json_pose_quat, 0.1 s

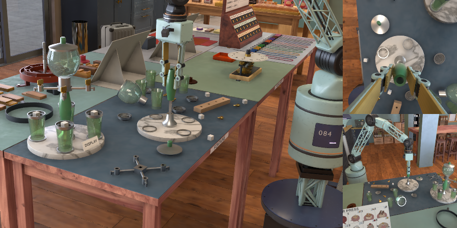R 466 -716 206, 0 0 -100, -49 -87 0, 41. Camera 2210 -547 738, -93 -9 -36, -11 99 5
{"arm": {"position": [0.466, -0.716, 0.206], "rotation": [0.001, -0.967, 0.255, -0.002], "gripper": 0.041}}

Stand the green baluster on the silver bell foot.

{"arm": {"position": [0.466, -0.716, 0.173], "rotation": [-0.001, -0.967, 0.255, -0.003], "gripper": 0.035}}
